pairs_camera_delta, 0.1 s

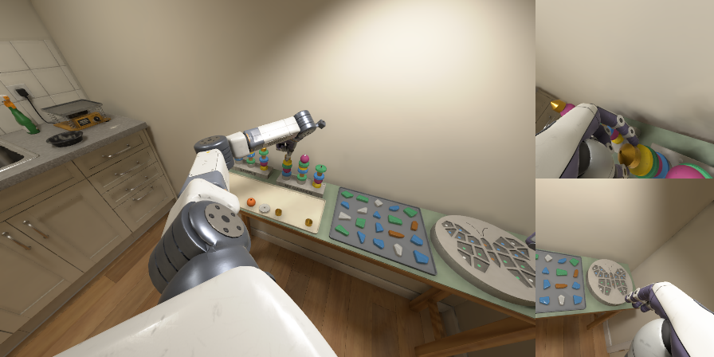R 365 55 225, 0 77 64, 89 -29 35, 96, tips 15 -12 123, 21 106 124, 4 106 125, -13 107 122, -28 104 102. L 93 -105 826, 0 77 64, 45 57 -69, 5, tips 0 -32 124, 29 -60 125, 6 -45 70, -10 -42 62, -22 -40 57. Base. Head 63 40. Camera 610, 0 -77 -64

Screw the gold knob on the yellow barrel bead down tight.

R: position x=+0 y=+0 z=+0 | L: position x=+0 y=+0 z=+0 grip=+2 thumb thumb_x=-2 thumb_y=+2 thumb_z=+0 index index_x=+3 index_y=-3 index_z=+0 middle middle_x=+0 middle_y=+0 middle_z=+0 little little_x=+0 little_y=+0 little_z=+0 | base forward=+0 left=+0 turn_left=+0.0 | head pan=-0.1 tilt=+0.0
